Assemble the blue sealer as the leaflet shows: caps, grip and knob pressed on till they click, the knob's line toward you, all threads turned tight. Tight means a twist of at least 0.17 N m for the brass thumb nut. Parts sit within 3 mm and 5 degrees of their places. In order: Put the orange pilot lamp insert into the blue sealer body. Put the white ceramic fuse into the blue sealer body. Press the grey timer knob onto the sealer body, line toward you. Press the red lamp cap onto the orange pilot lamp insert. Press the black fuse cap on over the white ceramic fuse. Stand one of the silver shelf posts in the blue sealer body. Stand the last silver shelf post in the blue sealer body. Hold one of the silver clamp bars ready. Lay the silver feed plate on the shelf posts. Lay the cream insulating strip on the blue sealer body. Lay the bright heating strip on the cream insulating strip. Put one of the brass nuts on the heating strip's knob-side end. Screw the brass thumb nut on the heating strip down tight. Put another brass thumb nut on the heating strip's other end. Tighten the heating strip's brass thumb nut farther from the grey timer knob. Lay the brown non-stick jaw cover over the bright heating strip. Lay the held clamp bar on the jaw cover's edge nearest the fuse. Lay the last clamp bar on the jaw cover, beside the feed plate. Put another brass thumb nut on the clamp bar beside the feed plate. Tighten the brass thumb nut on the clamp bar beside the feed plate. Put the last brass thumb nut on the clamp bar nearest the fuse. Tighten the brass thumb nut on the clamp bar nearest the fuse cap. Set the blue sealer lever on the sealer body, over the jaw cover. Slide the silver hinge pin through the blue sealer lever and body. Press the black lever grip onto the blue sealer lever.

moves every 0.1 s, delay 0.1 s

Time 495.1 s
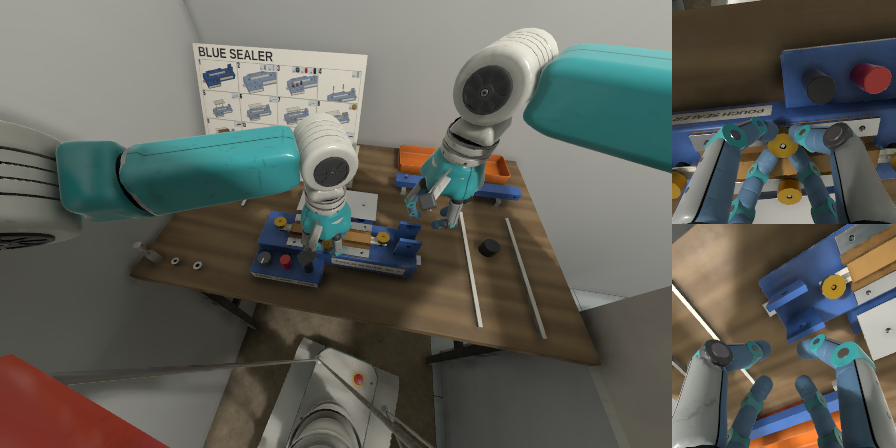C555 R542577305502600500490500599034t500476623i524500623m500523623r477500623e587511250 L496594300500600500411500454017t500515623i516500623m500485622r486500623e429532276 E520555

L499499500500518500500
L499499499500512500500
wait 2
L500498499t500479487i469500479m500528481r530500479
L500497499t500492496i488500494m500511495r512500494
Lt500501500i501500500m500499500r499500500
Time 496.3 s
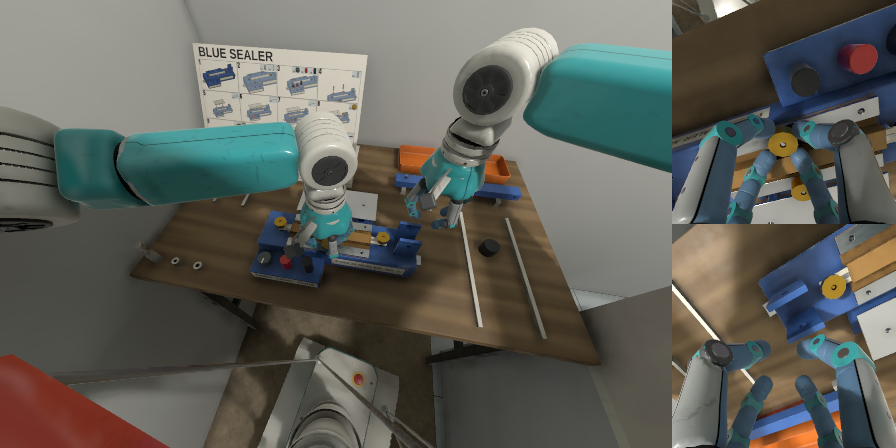C555 R542577305502600500490500599034t500476623i524500623m500523623r477500623e587511250 L496593300500600500404500473028t500521623i521500623m500479622r481500623e428530279 E520555

Li504500500m500496501
L499498499r497500501
L499491499
L499484498e496497506
L498479491r501500500
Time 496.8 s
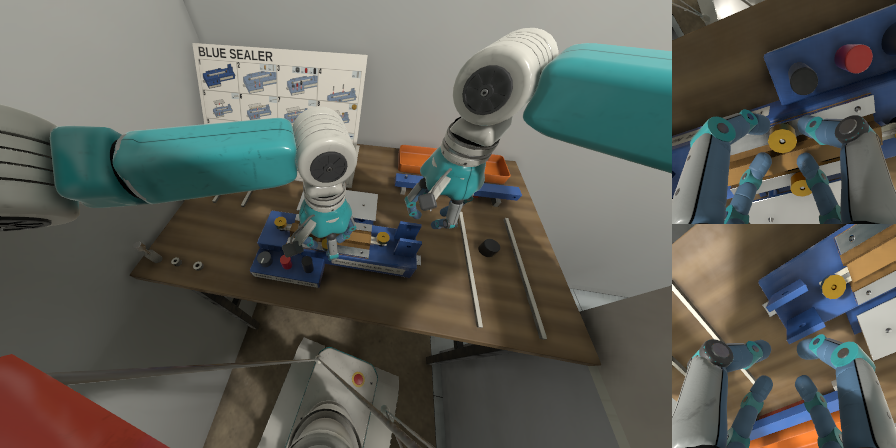C555 R541577305502600500490500599034t500476623i524500623m500523623r477500623e587511250 L496591300500600500404500473036t500525623i525500623m500475623r474500623e428530280 E520555

L496478483
L494481473
L492485467
L492490470500499499500
L494494476
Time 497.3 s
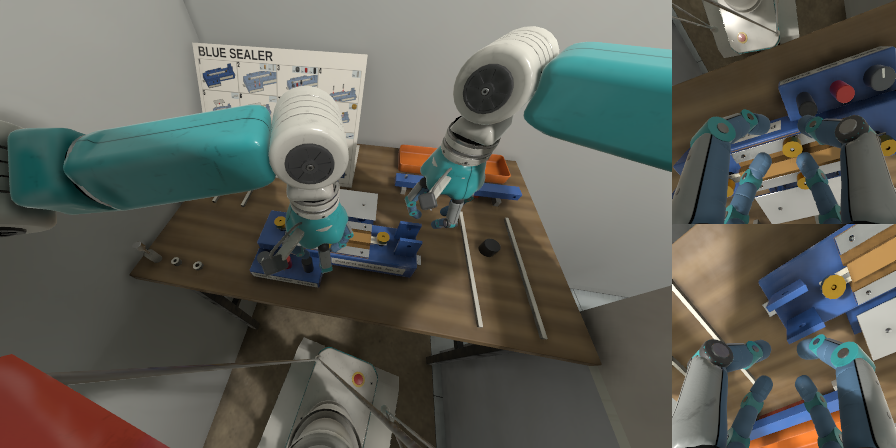C555 R542576305502600500490500599034t500476623i524500623m500523623r477500623e587511250 L493581287500600500404500472036t500525623i525500623m500475623r475500623e422532277 E520555

L497497487500500500500
hold
hold
L500499499
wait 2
L500499499
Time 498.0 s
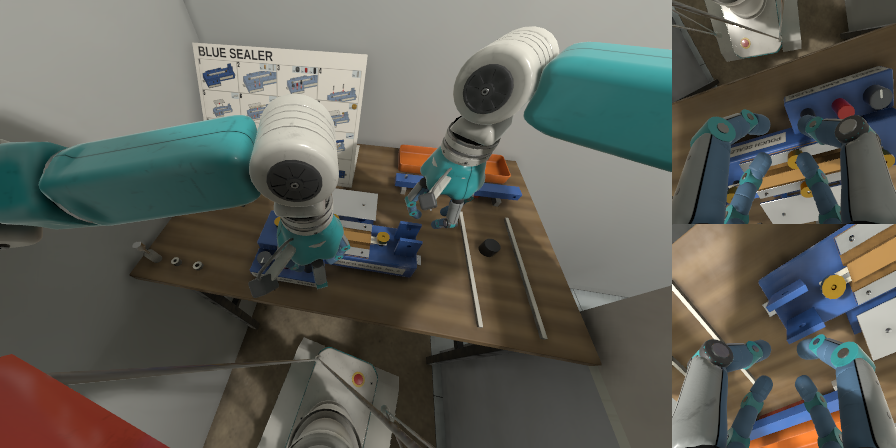C555 R542576305502600500490500599034t500476623i524500623m500523623r477500623e587511250 L492581283500600500404500473036t500525623i525500623m500475623r475500623e421532275 E520555

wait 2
B500500503
B500500511
B500500523
L499499498 B500500536
R498498499 B500502547
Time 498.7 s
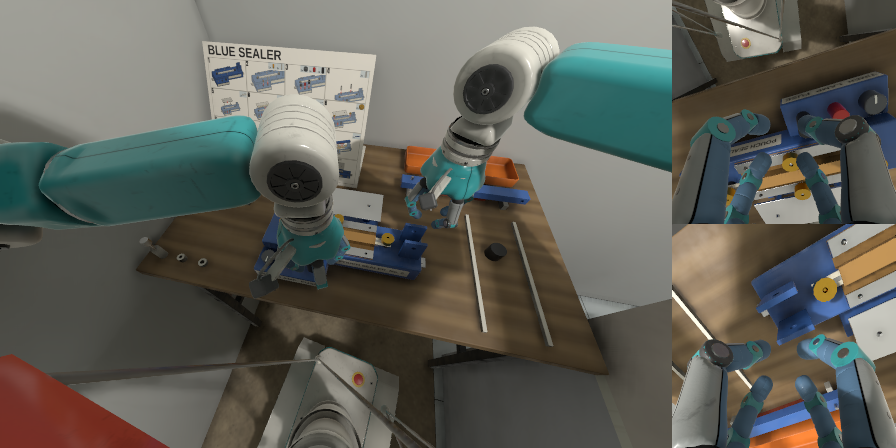C555 R542576305502600500490500599034t500476623i524500623m500523623r477500623e587511249 L492581283500600500404500472036t500525623i525500623m500475623r475500623e421532276 E520555

L499499500 B500503556
L499499501 B500504564
B500506571
R499499500 B500508574
B500510576
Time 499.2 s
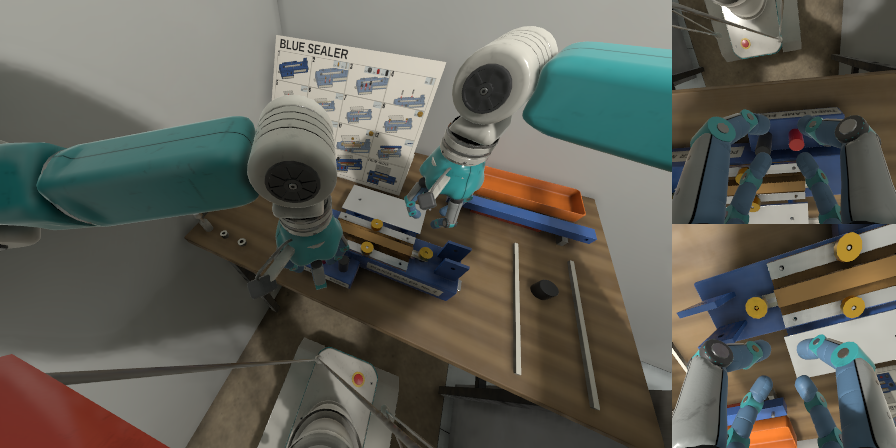C555 R541576305502600500490500599034t500476623i524500623m500523623r477500623e588511248 L492581283500600500404500473036t500525623i525500623m500475623r475500623e422532277 E520555

B500512578
B500514576
B501517570
B501519566
B502521559
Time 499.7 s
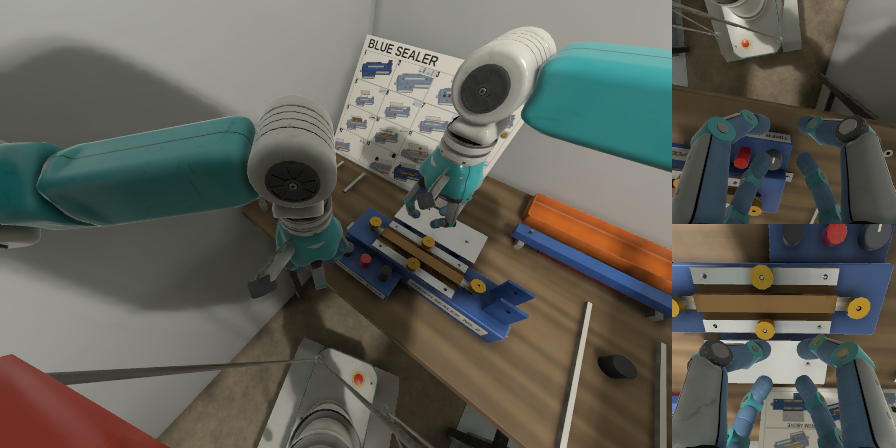C555 R541576305502600500490500599034t500476623i524500623m500523623r477500623e587511248 L492581283500600500404500473036t500525623i525500623m500475623r475500623e422532277 E520555

B503523552
B504525541
B504527525
B504528513
R501499498
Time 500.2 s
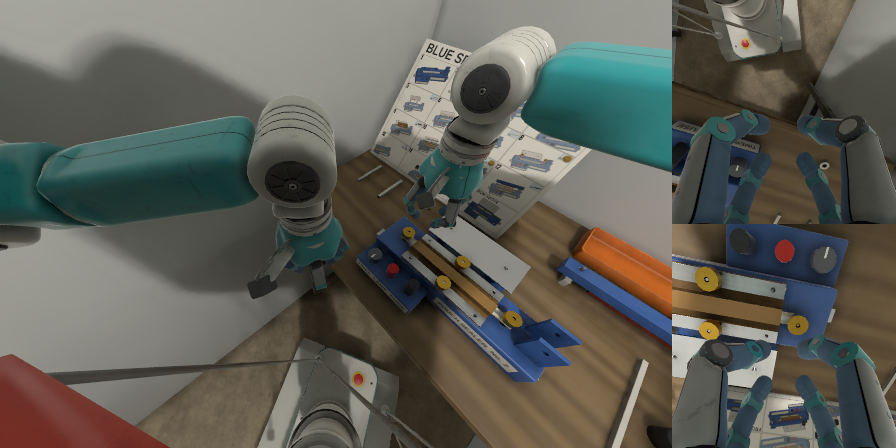C555 R541577305502600500490500599034t500476623i524500623m500523623r477500623e586511250 L492581283500600500404500473036t500525623i525500623m500475623r475500623e420532274 E520555

hold
R500498498
hold
hold
hold
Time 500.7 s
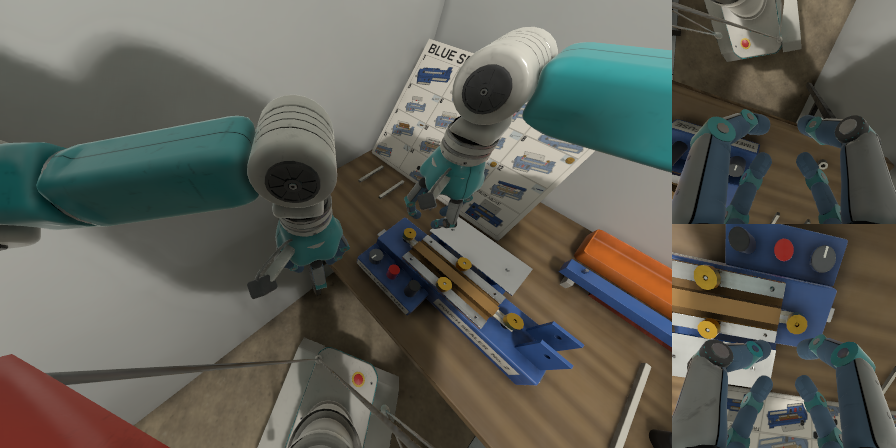C555 R541576305502600500490500599034t500476623i524500623m500523623r477500623e587511250 L492581283500600500404500473036t500525623i525500623m500475623r475500623e420532275 E520555

hold
hold
hold
R513500494500501500500t500498501i502500500m500503500r498500500 B500500500
R528500488t500490501i511500500m500511500r489500500
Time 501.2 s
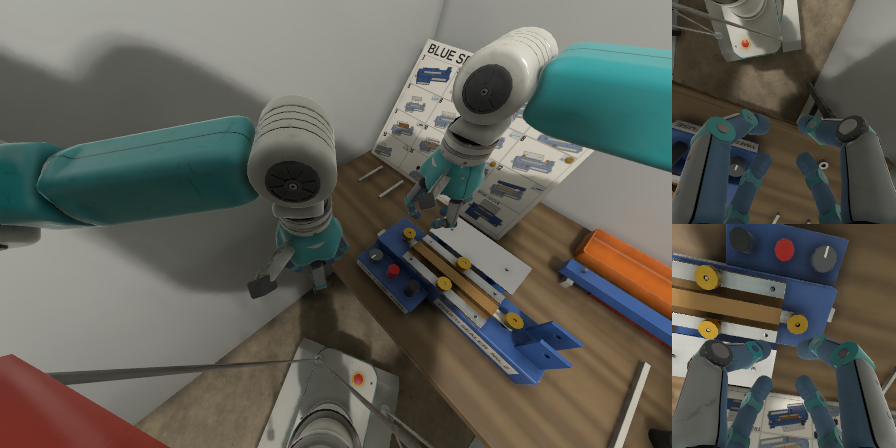C555 R544577304502600500490500600034t500476623i524500623m500524623r476500623e589511248 L492581283500600500404500473036t500525623i525500623m500475623r475500623e420532274 E520555

R541501480500502500500t500486500i514500500m500514500r486500500
R553503477500503500500t500489500
R559505476500503501500
R560506475500503501500
R560506473500503500500
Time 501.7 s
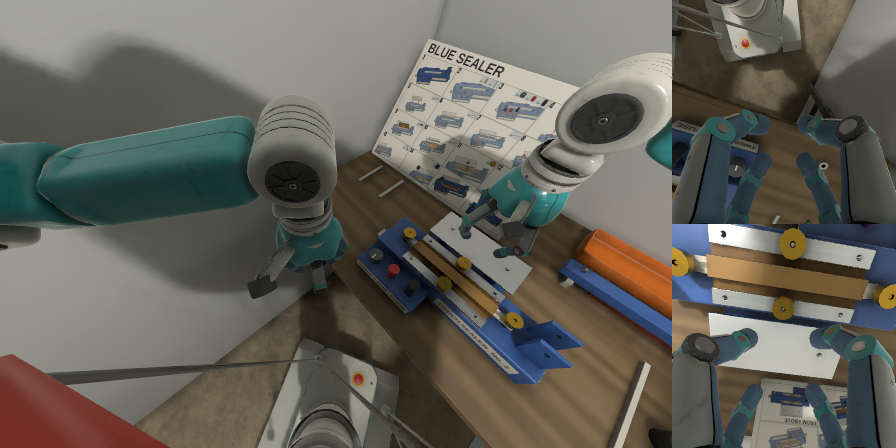C555 R571579293501600500495500600061t500462623i537500623m500537623r463500623e610511233 L492581283500600500404500473036t500525623i525500623m500475623r475500623e420532275 E520555

R560507473500503500500e534490465
R561508474500503500500
R561509474500503500500
R561509474500503500500
R560509474500503500500
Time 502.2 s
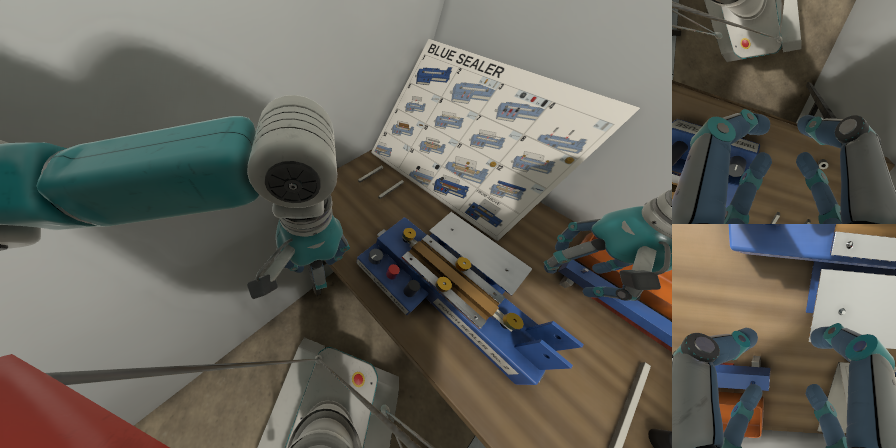C555 R601584281501600500500500600062t500462623i538500623m500538623r462500623e623507218 L492581283500600500404500473036t500525623i525500623m500475623r475500623e420532275 E520555

R560511474500504500500
R559512475500503501500
R556512477500503501500
R551512479500503500500
R539510483
